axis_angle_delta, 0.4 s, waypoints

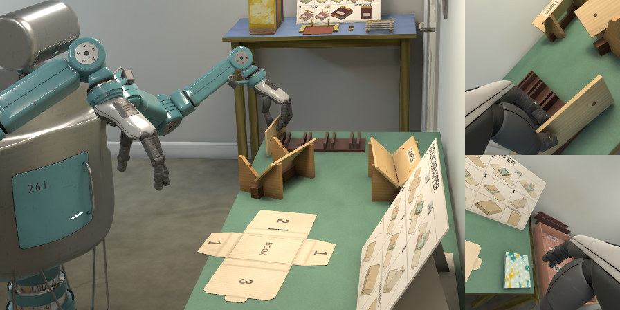R 585 -59 276, 0 0 -100, 100 0 0, 96, tips 15 -12 123, 21 106 124, 4 106 125. L 168 739 63, -1 0 -100, -88 -48 1, 3, tips 15 -35 124, 21 -52 125, 4 -53 125. Base. Camera 1635 -818 777, -68 64 -35, 70 71 -6

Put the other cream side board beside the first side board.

right position: 0.0 0.0 0.0
left position: 0.0 0.0 0.9; gripper: 0.0; thumb: 0.1 -1.6 -0.6; index: -0.1 1.1 -0.4; middle: 0.0 0.4 -0.2
base: 0.0 0.0 0.0
